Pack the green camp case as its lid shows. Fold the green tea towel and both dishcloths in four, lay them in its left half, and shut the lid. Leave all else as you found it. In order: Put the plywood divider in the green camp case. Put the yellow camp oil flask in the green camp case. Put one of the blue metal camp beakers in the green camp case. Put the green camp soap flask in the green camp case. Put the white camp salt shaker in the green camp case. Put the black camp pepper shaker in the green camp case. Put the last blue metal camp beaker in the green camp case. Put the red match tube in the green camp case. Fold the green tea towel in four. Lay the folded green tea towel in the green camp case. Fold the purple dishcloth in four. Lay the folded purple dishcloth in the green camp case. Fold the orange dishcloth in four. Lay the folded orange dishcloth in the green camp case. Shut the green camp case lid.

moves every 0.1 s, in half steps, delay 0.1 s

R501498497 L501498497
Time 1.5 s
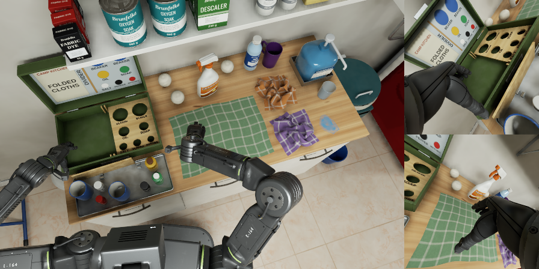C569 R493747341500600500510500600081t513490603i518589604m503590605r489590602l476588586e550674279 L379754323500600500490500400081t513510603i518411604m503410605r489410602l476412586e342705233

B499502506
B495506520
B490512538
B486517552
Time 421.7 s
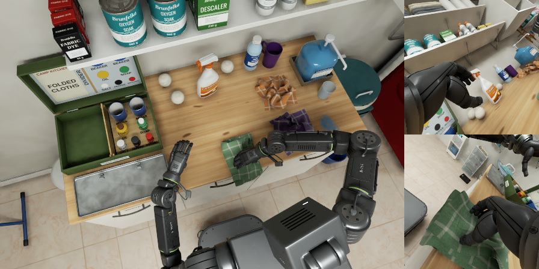C569 R550792330499600500405498470059t510505605i517575606m503578606r490574602l477575592e642728328 L490753334529558576479582446038t513486604i518435605m503435605r489435602l476434592e479778222

R503504497t503498500
R504488499498502501500t503506500i500497499m500498499
R507464502499504503500t503517499i500491500m500494499r500499500
R516436510498508507500t503527496i500486499m500491499r500498500l499501499
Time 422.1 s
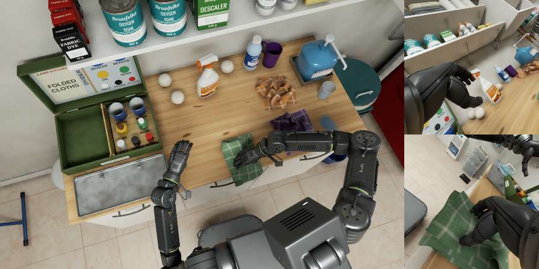C569 R550792330499600499405498470059t511505605i517575605m503577605r490573602l478571593e643728328 L490753333529558576479582446038t513486604i518435605m503435605r489435602l476434592e479778222

R526418517499514509500t502525494i500485498m500489499r500494500l499497499
R540416525499522511500t502520494i500484498m501486499r500489500l499492499
R547428529497528511500t499486503i500503501m500496501r500494500l500494499
R536456520499522509500m500500501l500500499
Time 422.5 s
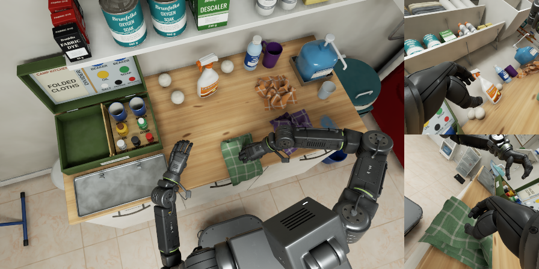C569 R554779333494600499403494478015t514533600i517557604m503565604r490567603l477567593e650723325 L490753334529558576479582446038t513486604i518435605m503435605r489435602l476434592e479778222

R518480511
hold
Rt500498500
hold
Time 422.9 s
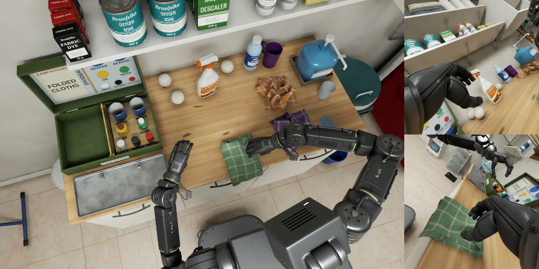C569 R559774336490599499401490487037t512515605i517564605m503564605r490564603l477566592e656720321 L490753333529558576479582446038t513486604i518435605m503435605r489435602l476434592e479778222

hold
hold
hold
hold
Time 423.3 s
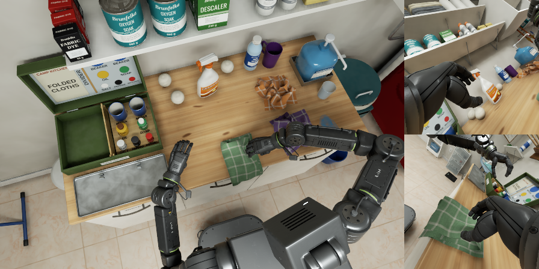C569 R558774336490599499401490487037t513515605i517564605m503564605r490564603l477566592e655720321 L490753333529558576479582446038t513486604i518435605m503435605r489435602l476434592e479778222

R513486506501508504500
R528470516500516506500
R546452525501526510500
R557444532500530513500
